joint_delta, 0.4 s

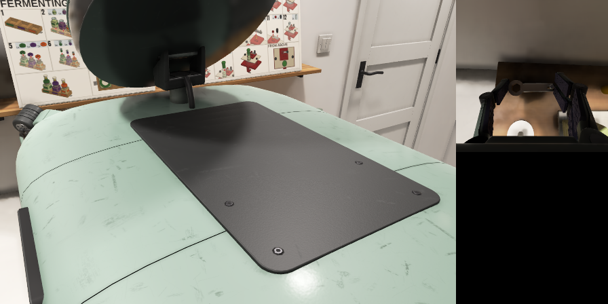R joints 18 97 -92 64 -109 71 48, 984 148 38, 54 -5 -84, 2 -100 7, 82. Torso joints 616. Base. Camera -259 182 632, 76 -47 -44, -51 -86 3

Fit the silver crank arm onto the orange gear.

R501502501505501505505491 B500500500
